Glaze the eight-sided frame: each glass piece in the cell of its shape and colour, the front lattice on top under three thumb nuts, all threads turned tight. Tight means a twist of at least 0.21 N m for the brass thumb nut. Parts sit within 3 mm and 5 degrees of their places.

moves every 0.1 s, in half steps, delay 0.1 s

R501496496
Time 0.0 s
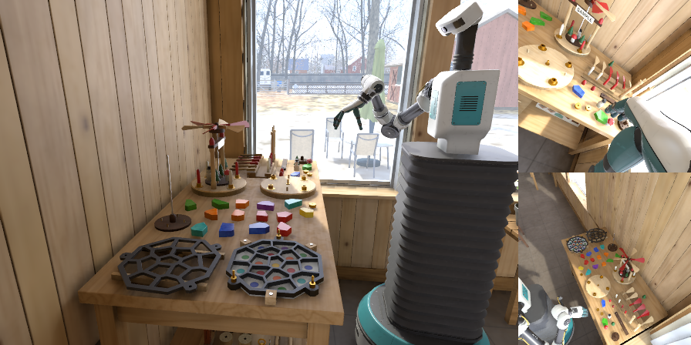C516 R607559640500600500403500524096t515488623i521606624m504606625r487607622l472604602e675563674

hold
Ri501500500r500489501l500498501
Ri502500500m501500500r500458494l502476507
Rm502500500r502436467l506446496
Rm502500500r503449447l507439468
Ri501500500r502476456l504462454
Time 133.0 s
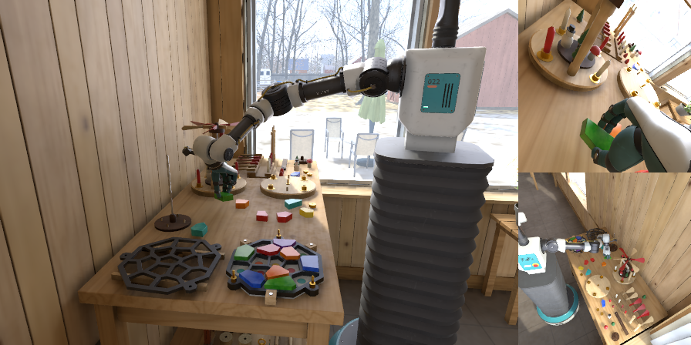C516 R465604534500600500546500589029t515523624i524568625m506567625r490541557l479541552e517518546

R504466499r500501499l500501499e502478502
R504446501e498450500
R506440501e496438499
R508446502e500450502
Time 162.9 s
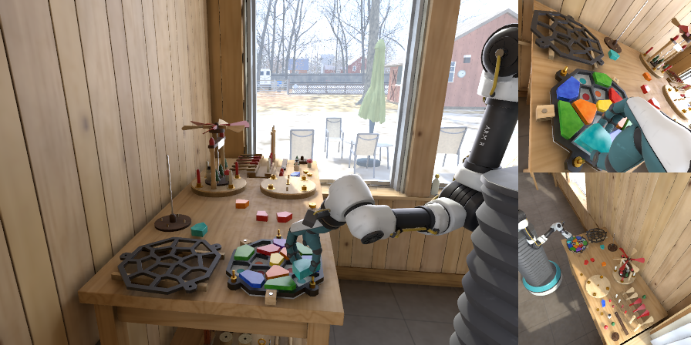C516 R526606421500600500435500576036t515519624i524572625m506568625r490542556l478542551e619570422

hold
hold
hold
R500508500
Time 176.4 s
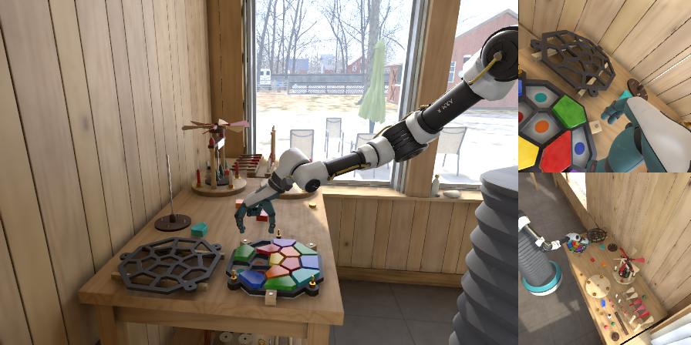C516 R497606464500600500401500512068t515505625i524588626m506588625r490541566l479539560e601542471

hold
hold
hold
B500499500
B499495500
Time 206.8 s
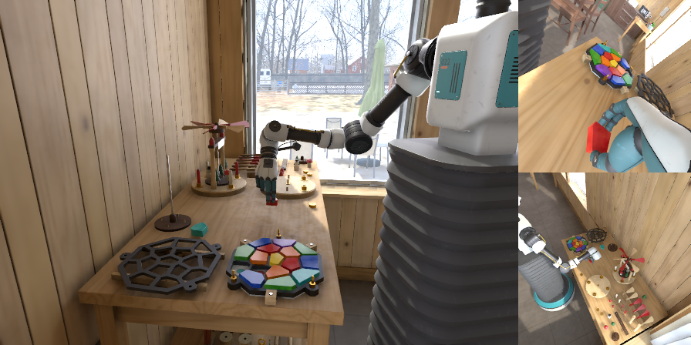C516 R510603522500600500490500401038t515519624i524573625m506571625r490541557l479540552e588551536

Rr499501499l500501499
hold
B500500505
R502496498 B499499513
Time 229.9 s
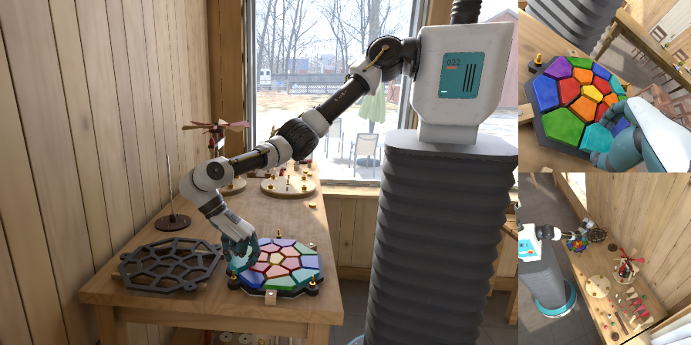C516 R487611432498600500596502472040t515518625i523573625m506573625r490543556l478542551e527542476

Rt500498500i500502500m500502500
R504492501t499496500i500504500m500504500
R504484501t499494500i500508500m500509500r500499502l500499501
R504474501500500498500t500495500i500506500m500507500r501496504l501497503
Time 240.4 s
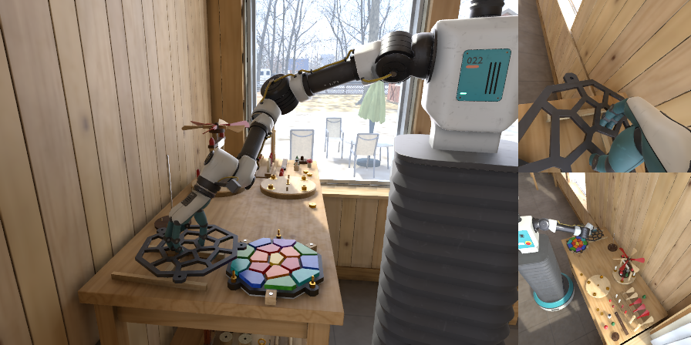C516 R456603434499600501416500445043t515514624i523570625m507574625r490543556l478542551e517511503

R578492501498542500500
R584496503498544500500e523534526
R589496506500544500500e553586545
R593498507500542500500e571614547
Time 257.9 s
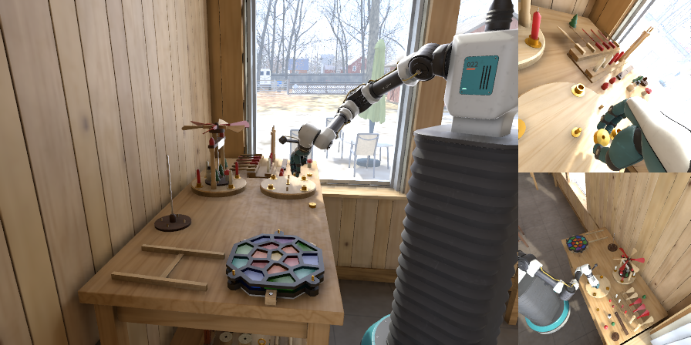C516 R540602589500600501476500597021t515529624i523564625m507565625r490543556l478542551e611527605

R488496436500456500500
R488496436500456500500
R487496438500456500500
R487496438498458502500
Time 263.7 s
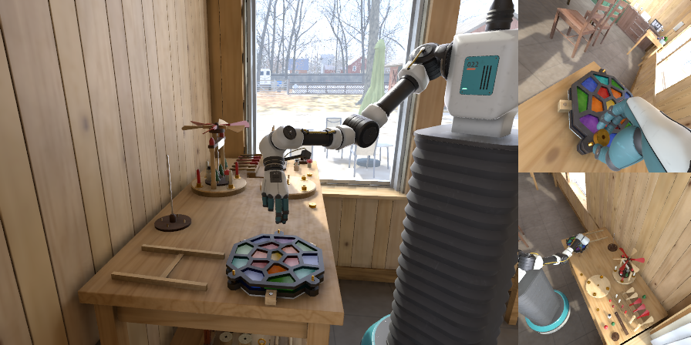C516 R515599470500600500503500400020t515529624i524564625m506565624r490543556l478542551e585543521

R503524507
R503528507
R503520505
R504514501
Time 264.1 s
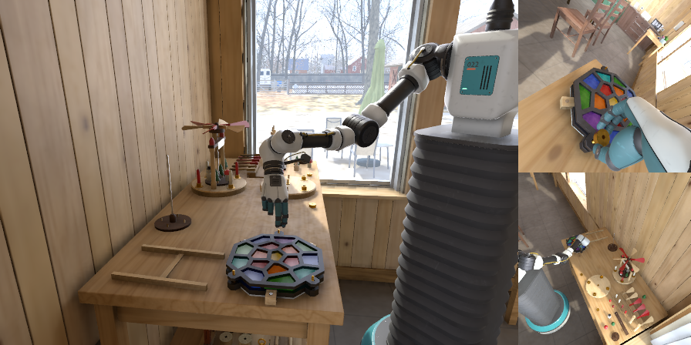C516 R514604471500600500503500400020t515529624i524564625m506565624r490543556l478542551e585542520

R504510499
R502506498
R502506498500504500500
R502504500502530500500
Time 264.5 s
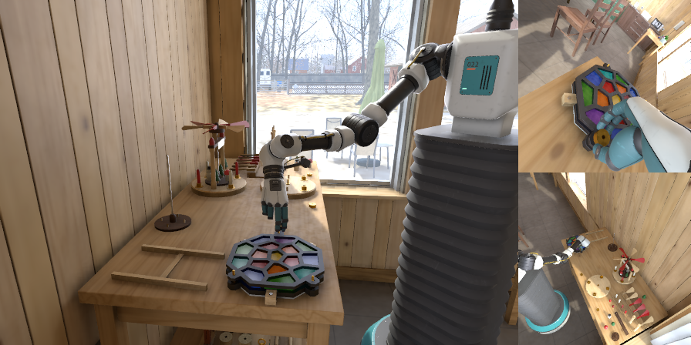C516 R515606471500600500503500400020t515529624i524564625m506565624r490543556l478542551e584542520

R504504501500558500500
R506502501500578500500i498495499
R506498501500590500500
R504496501500600500500
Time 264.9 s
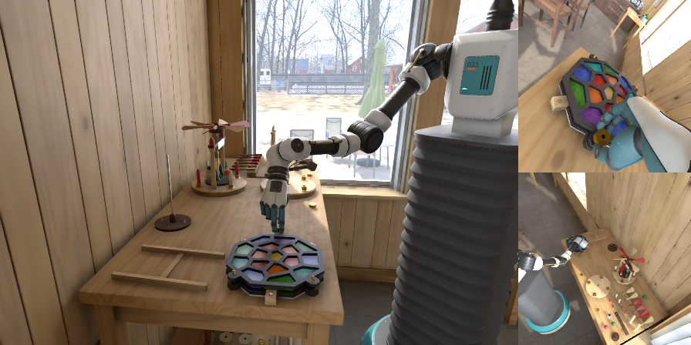C516 R514607471500600500467500406020t515529624i524565625m506565624r490543556l478542551e595553524

R504496501500586502500
R504496501500550502500
R504496501502518502500
hold
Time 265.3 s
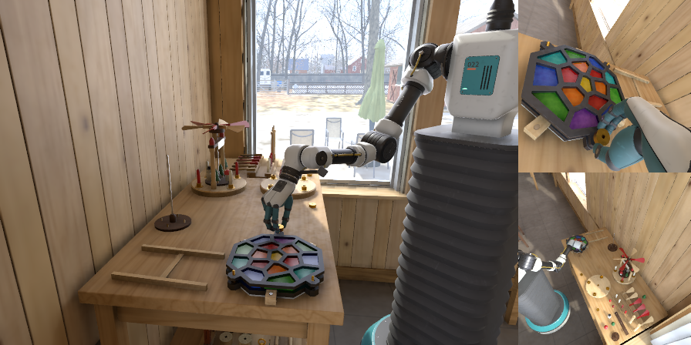C516 R515607470500600500429500429020t515530624i523565625m506565624r490543556l478542551e603557522

hold
R515496497t500508498i500495499m501495498
R521498497t500503500i500498500m500498500
R503498521t500499500i500501500m500501500
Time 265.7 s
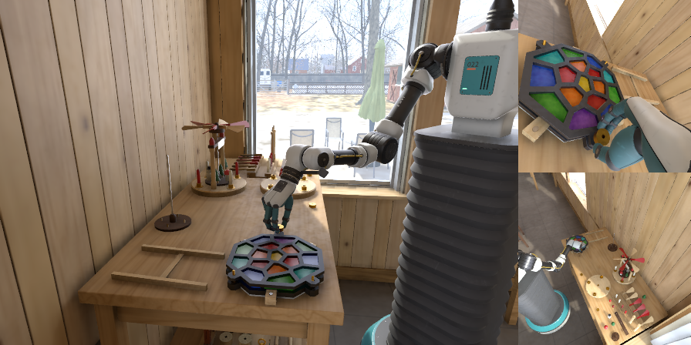C516 R515607470499600500428500430021t515530624i523565626m506566625r490543556l478542551e603558522

R478498544t501496500i499503500m499501500
R457500527500500498500t501496500
R458500488
R497496440t500498500i500498499r500500501l500500501
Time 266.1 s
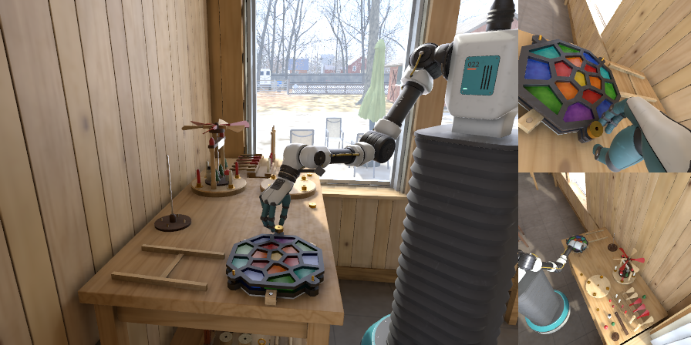C516 R512607475500600500428500430027t515527624i523571626m505568625r490543556l478542551e601557525

R545496428t500498500m501500500r500500503l500499504
R570496463r500499503l500499503
R566496507t511506500
R512496556m500501500r500500502l500500502
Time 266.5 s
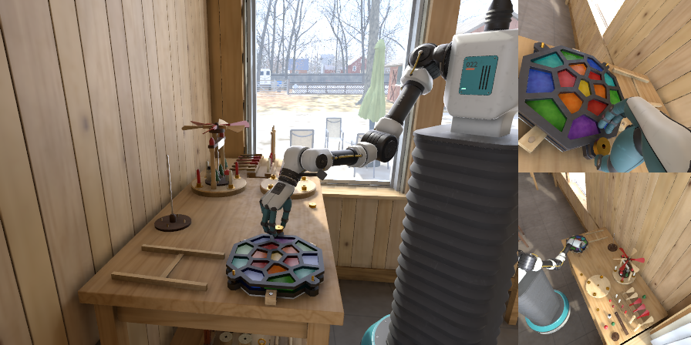C516 R517607466500600500428500430032t513522624i523569625m506568625r490542559l478541554e606558520

R461498573t501502500r500500502
R431500542t499500500
R442500493m499493498r500500502l500500502
R494496443i499496499
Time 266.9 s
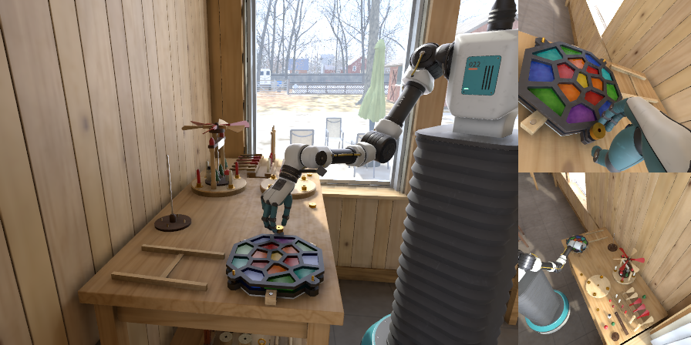C516 R510608474500600500428500430031t515525624i524571626m506570625r490542561l478541556e598555523

R547494427i500499500m501500500r500500502
R574496463r500500502l501500501
R566496507t510506501m500501501
R510496558t506506500r500500502
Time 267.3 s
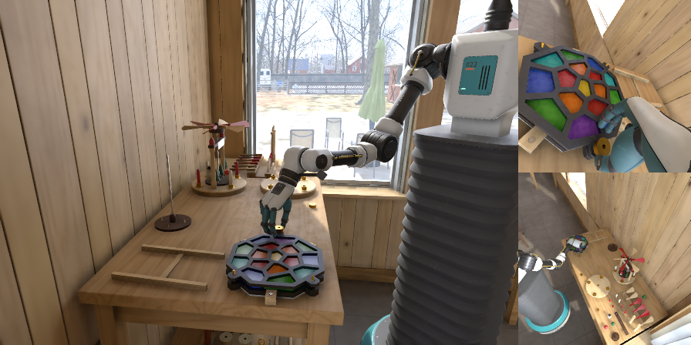C516 R517607466500600500428500430033t513522624i523569625m507569625r490542563l478541557e606558520

R459498573t501502500l500499501
R431498540r500499501
R442500495t499499500m500493498r500499501
R494496443i499496499m500498499l501499501
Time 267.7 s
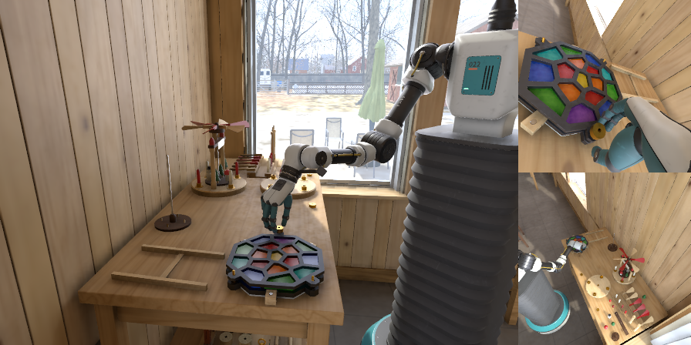C516 R510608474500600500428500430031t515525624i524571626m506570626r490541565l478540558e598555523

R547494427i500499500r500499501
R574494463
R566496507t510506500
R510496558t506507500
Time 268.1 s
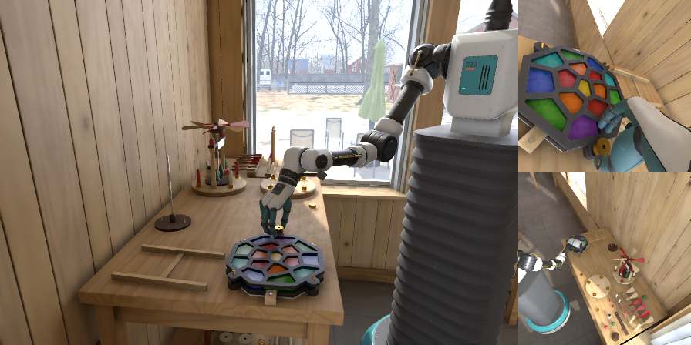C516 R517607466500600500428500430033t513521625i524569626m506569625r490540566l479539559e606558520

R459500573t501502500m500501500
R431500542m500496499
R444500495m500493499
R494496443i499496499m500498500
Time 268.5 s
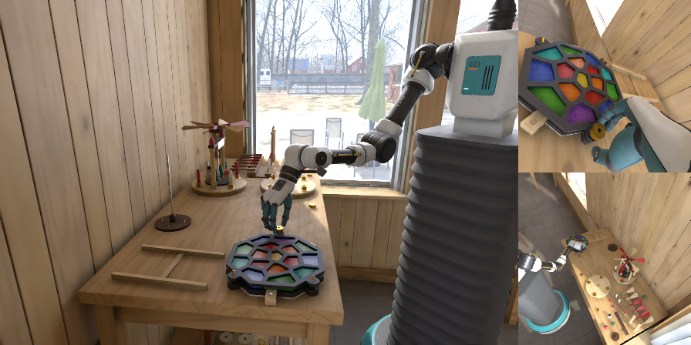C516 R510608474500600500428500430031t515525624i524571626m506570625r490540566l479539559e598555523

R547494427
R572496463m500501500
R566494507t510506500i500501500
R510496558t506506499
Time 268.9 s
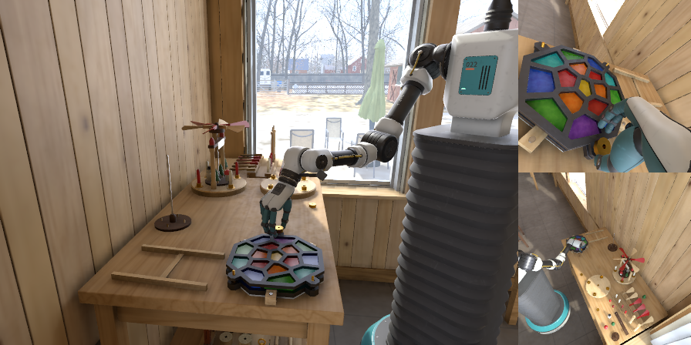C516 R515608466500600500428500430035t511519625i524569625m506569625r490540566l479539559e603556518

R459498573t501501500
R431500542m499496499
R442500493m499492498
R494496443i499496500m500498500
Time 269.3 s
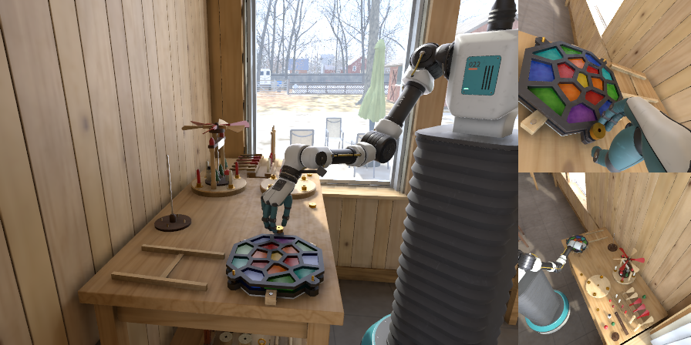C516 R512608475500600500428500430033t516524624i524573626m507571625r490540566l479539559e601557525

R547494427
R574496463m500501500
R566496507t510506500
R510496558t505506499
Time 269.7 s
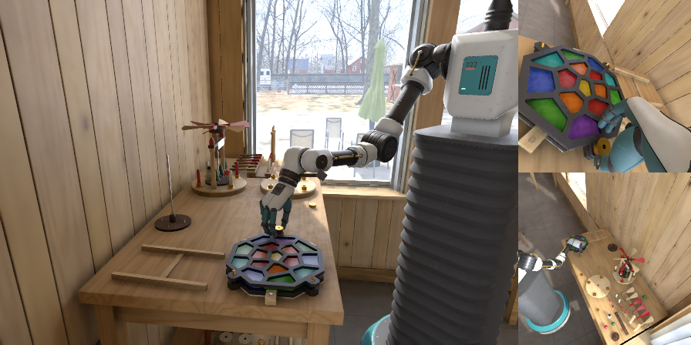C516 R517607466500600500428500430033t513521625i523569626m507569625r490540566l479539559e606558520

R457498572t501502500
R431498542
R442500495m499492499
R494498443m500498500
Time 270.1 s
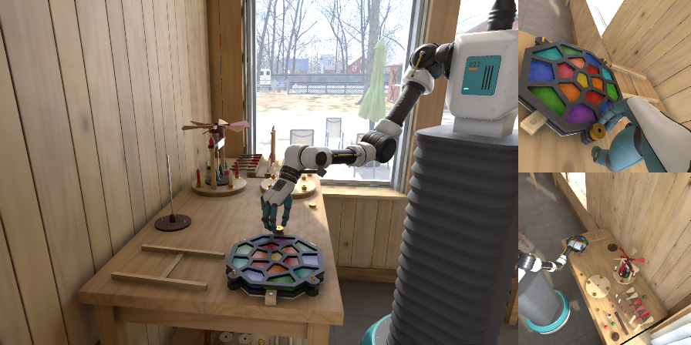C516 R510608474500600500428500430031t516525625i524571626m506570625r490540566l479539559e598555523

R545494426
R574494461m500501500
R569494505t510505500
R512496556t506507499
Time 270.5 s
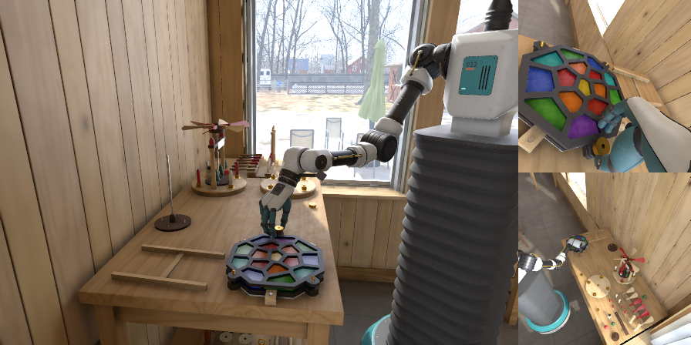C516 R515608466500600500428500430035t511519625i523569626m506569625r490540566l479539559e603556518

R459500573t501502500
R431500542t499500500
R441500497t499499500m499492498
R493496451m500498500
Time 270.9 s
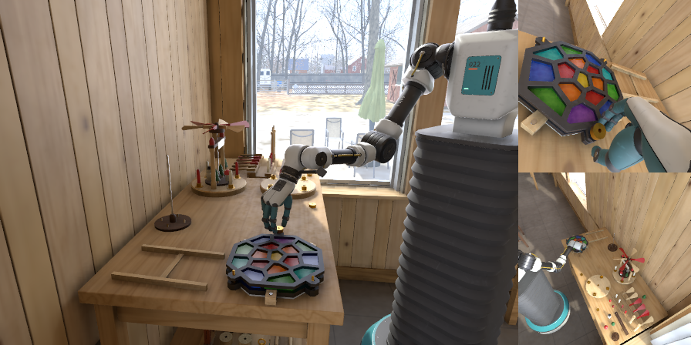C516 R512608474500600500428500430032t516525625i524573626m506571626r490540566l479539559e601557525

R540494439
R547496474m500501500
R525496506t508504500
R501494523t507507500
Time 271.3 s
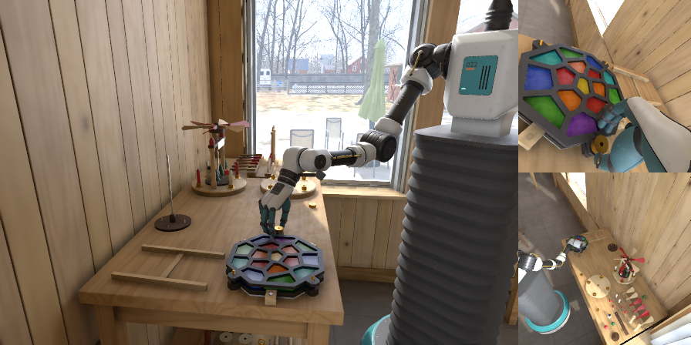C516 R514608467500600500428500430034t513521625i523569626m506569625r490540566l479539559e602556520

Rt502503500
Rt500501500
Rt498500500
hold
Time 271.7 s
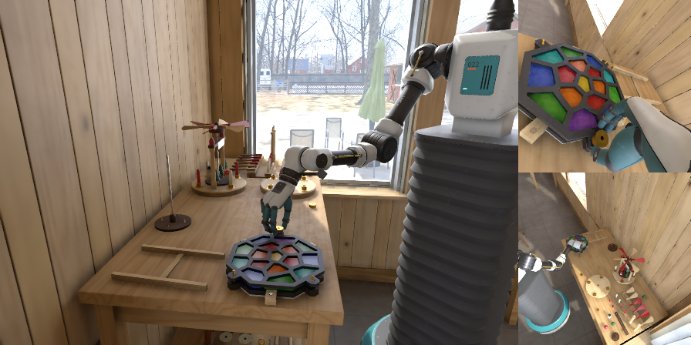C516 R514608470500600500428500430030t516524625i523569626m506569625r490540566l479539559e602557521

R504488499t499492500i500507500m500507501
R504474501t500493500m500507500
R504464509500506500500
R506466526500514500500
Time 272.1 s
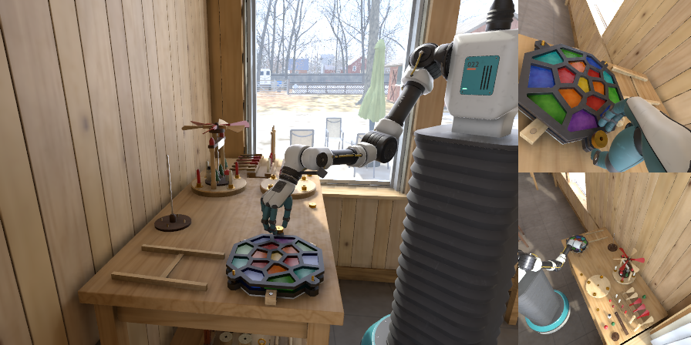C516 R514605470500600500428500430042t515518625i523575626m506575625r490540566l479539559e602557522

R514476546500526500500
R518488564500536500500
R521494570500542500500
R522498573500542500500
